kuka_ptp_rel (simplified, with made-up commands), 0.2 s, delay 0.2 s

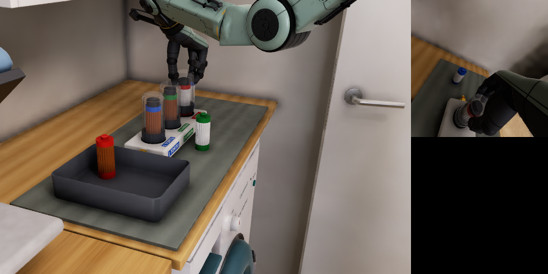R joints 0 42 58 -38 -97 84, 740 -129 152, 0 -1 -100, -1 -100 1, 48, tips 20 20 149, 30 87 150, 8 86 150, -13 52 67. Torso joints 825. Camera -35 692 474, 59 -70 -41, -75 -66 4

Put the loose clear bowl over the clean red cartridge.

PTP_REL {A1 -0.03, A2 -0.47, A3 0.72, A4 0.19, A5 0.92, A6 -1.78}
GRIP(49.8)
SET_thumb({thumb_x -0.5, thumb_y -6.1, thumb_z 0.5})
SET_index({index_x 0.5, index_y 3.5, index_z 0.5})
SET_middle({middle_x 0.0, middle_y 3.6, middle_z 0.6})
